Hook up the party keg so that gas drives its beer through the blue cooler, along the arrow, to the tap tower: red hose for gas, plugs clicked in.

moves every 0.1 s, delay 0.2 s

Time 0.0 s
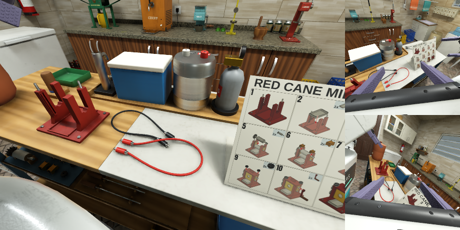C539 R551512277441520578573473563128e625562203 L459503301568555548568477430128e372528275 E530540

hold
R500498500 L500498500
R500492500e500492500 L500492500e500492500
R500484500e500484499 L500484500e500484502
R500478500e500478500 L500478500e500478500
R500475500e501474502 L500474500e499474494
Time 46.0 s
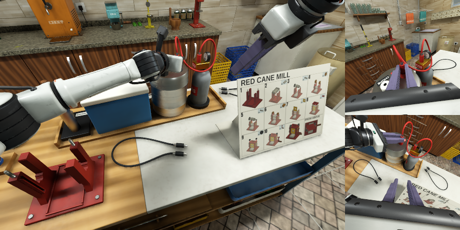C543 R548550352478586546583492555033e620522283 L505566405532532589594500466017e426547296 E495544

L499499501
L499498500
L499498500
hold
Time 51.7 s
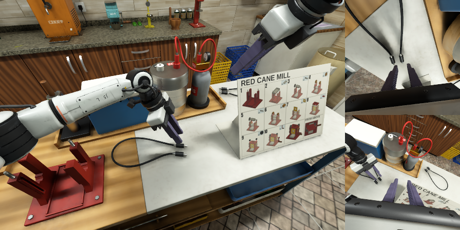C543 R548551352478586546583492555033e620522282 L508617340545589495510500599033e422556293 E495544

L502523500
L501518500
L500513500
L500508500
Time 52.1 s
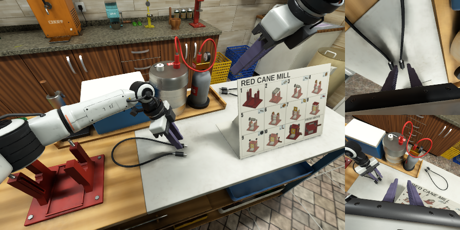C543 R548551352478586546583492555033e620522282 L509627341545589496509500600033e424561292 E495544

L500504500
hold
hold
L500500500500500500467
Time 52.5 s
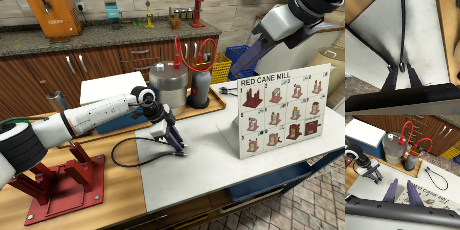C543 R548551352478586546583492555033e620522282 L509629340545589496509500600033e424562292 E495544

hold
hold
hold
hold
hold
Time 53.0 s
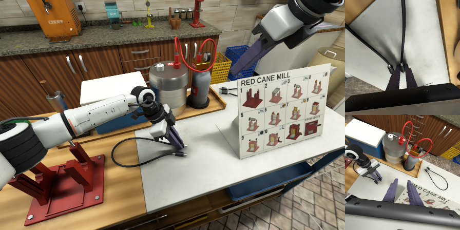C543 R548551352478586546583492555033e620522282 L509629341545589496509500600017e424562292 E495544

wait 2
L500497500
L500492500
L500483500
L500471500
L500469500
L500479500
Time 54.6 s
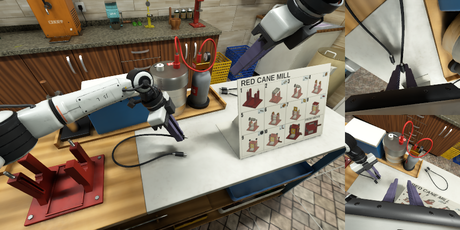C543 R547551351479586546582491556033e619522282 L507615341545589497509499600017e421555293 E495544

R480522489498491490500 L469486502509501500500
R476530487497488487500 L464484502510501499500
R473537487495486486500 L464483501510501499500
R472541488494485486500 L466482500510501499500
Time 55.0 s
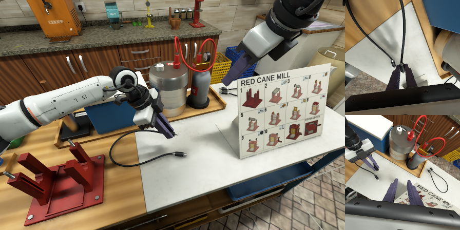C543 R539561347486590541572481566033e614522288 L495609341546589507511486598017e407553288 E495544

R473543489493484486500e468502524 L469483500509501499500
R473544489491484486500 L471483500508500499500
R474544490490484486500 L472484499507500499500
R476545490489485487500 L471484498505500499500
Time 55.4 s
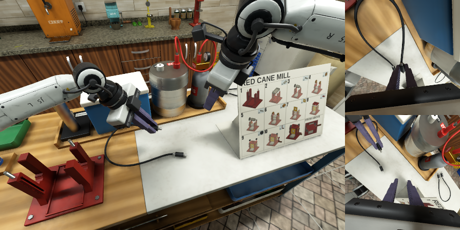C543 R527579342498596529549476583033e599523299 L481602341547586520511472595017e392550279 E495544

R476545489488486487500 L469483498503499500500
R476545487487487486500 L466482497503499501500
R477544486487488485500 L463481497
R478540486487489486500 L462482497501500502500
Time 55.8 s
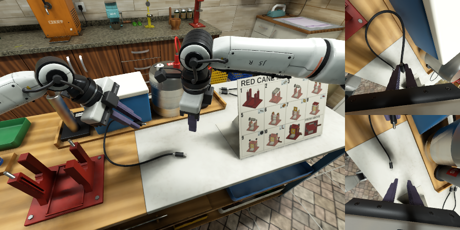C543 R516600336515598512525485596033e578530308 L467594340547584527510465593017e383547269 E495544

R482532488489492489500 L468485498
R488524490492495492500 L476489498
R493514494495497495500 L485493499500499501500
R496507497498498498500 L492496500
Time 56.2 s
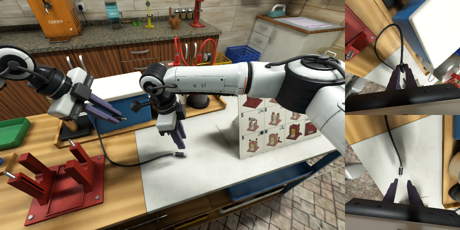C543 R509614331532595498511499599033e558538310 L453587339545585527511464593017e377544262 E495544

L497499500
R500501500 L499500500
R500500500500500500500
hold
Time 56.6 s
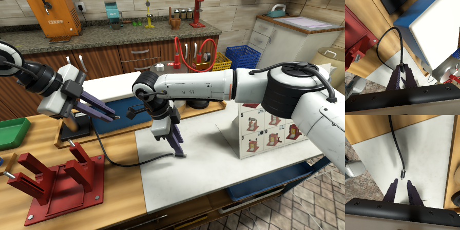C543 R508616330534594497509500600033e555539309 L451586339545585528510464593017e376544261 E495544

hold
R500505500
R500511500
R500519500
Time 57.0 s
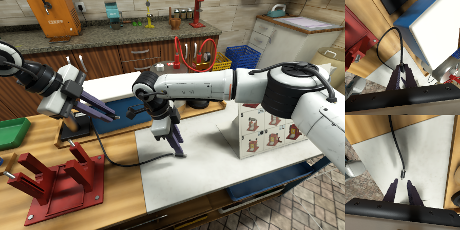C543 R508617330534594496509500600033e555540309 L450586339545585528510464593017e376544261 E495544

R500523500
R499522500
R499519500
R500513500
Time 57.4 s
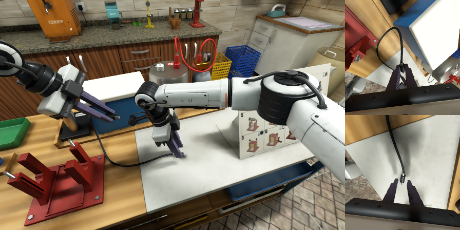C543 R508626330534594496509501600033e553545309 L451586339544585528510464593017e376544261 E495544

R501508500
R500503500
hold
R500500500501500501467
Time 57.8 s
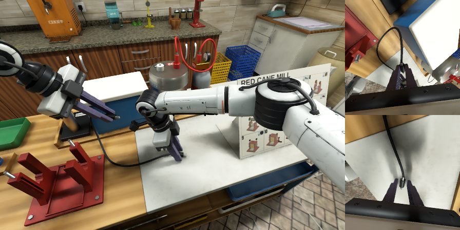C543 R508630330534594496509500600033e553547309 L451586339545585528510464593017e376544261 E495544

R500500500
R500500500500500500500
hold
R500500500
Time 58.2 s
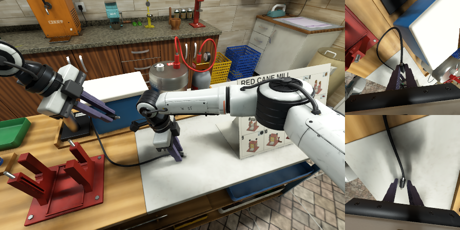C543 R508630330534594497509500600027e553547309 L451586339545585528510464593017e376544261 E495544

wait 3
R500499500
R500495500
R500488500
R500477500
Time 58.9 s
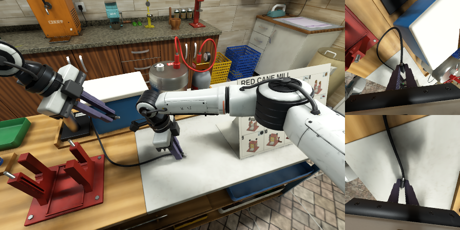C543 R508630330534594497509500600017e554546309 L451586339545585528510464593017e376544261 E495544

R500469500
R500473500
R500483500
R500493500
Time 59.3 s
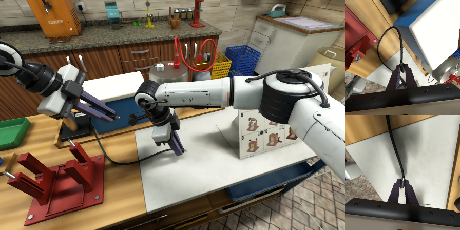C543 R508619330533594497509500600017e555540309 L451586339545585528510464593017e376544261 E495544

hold
hold
R501499500 L501498500
R502497500501499501500 L503495500
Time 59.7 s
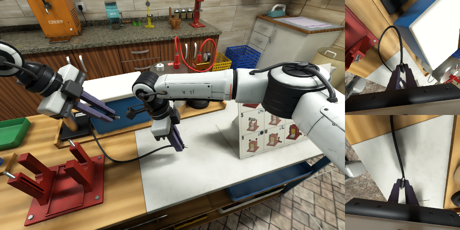C543 R508616330534594497509500600017e555539309 L451586339545585528510464593017e376544261 E495544

R505492502504498504500 L509489498500501501500
R508487503506497507500 L515481497500502502500
R513479503507497510500 L522470497501502503500
R518471503509497512500 L528463496502502504500
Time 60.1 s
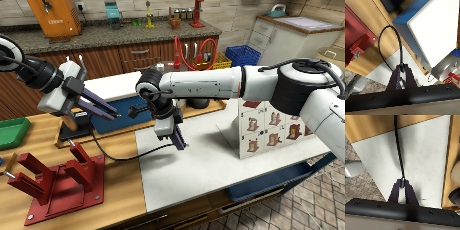C543 R510613331528596503506495600017e562537310 L454581338544586527512464593017e378542264 E495544

R521465500509497514500 L532461496504502505500e518477522
R522463497508498514500 L534461497507502506500e520475522
R523461495506499514500 L533463497509501507500e521474520
R524460493504500513500 L532466497509501507500
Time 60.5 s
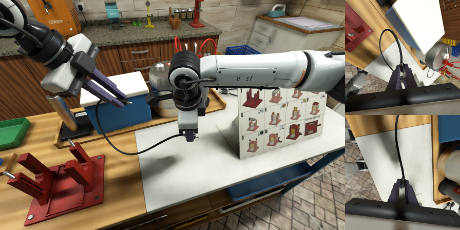C543 R518598331508598518505482598016e587529305 L468565337538587532517460590017e385533273 E495544

R525459492502501512500 L531468498510501507500
R525458491501503512500 L530471498510501508500
R525459491500504511500 L527474497508501508500
R523461493500504510500e530493471 L524478496505501508500
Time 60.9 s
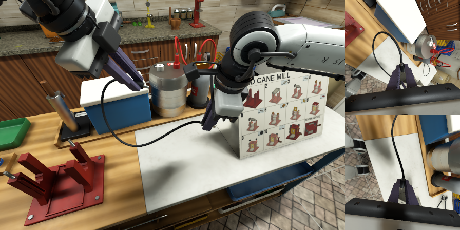C543 R529580328488597523510478597017e609526293 L482551336528585544524449583017e397521282 E495544

R518469496499503507500e521494478 L518484496502501506500
R512478498499502505500e512497486 L512490497500500504500
R506488500499502503500 L505495499499500502500
R503495501 L502499499499500501500
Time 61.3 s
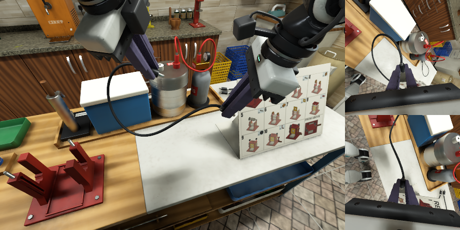C543 R537566326478595523518480596016e619524283 L490543334520586547530449580017e408512286 E495544

R501498501
hold
hold
hold
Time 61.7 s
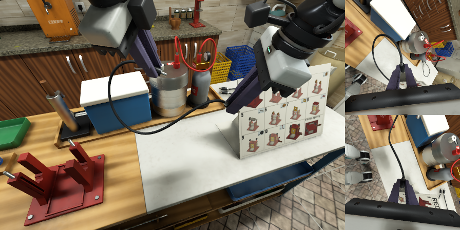C543 R538564326477595523519481596017e620523282 L490542334519586547530450581017e409512286 E495544

hold
hold
L500500500499500501500
hold
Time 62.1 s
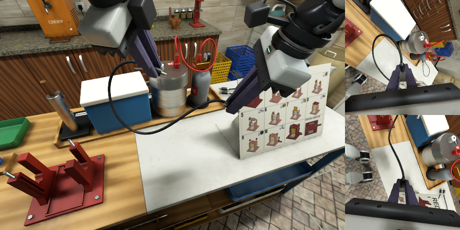C543 R538564326477595523519481596017e620523282 L490542334520586547530450581017e409512286 E495544

B500500498
B500500493
B500500486
B500500478
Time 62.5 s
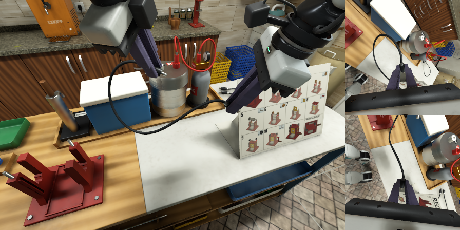C543 R538564326477595523519481596017e620523283 L490543334519587546530451581017e410511286 E495544

R501500500 L501499500 B500500471
B500500464
L501500500 B500500457
B500500450
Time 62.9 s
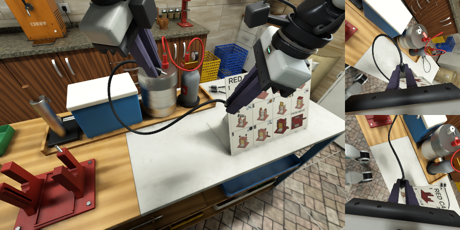C543 R538564326477595523519481596017e620523282 L491542334519587546530451581017e410511286 E495544

R501500499 B500500445
B500500440
L501500500501501500500 B500500434
B500500430
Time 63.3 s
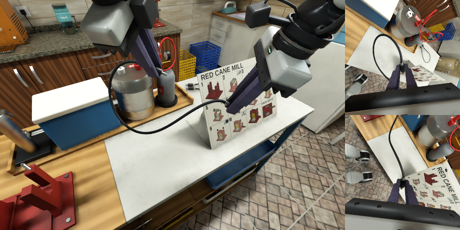C543 R539564326477595523519481596017e620523282 L491542334519587546531451581017e410511286 E495544

B500500427
B500500424
B500500421
B500500419
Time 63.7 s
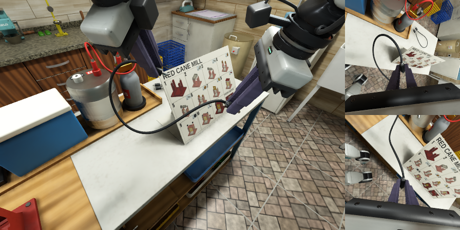C543 R539564326477594523519481596017e620523282 L491543334519587546531450581017e410511286 E495544

B500500418
B500500418
B500500419
B500500420
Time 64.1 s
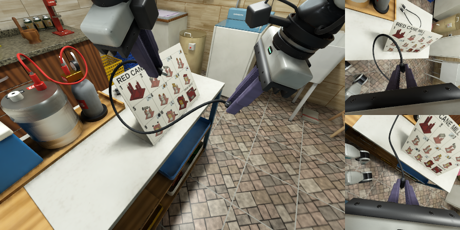C543 R539564326477594523519481596017e620523282 L491543334519587546531450581017e410511286 E495544

B500500421
B500500424
B500500427
B500500431
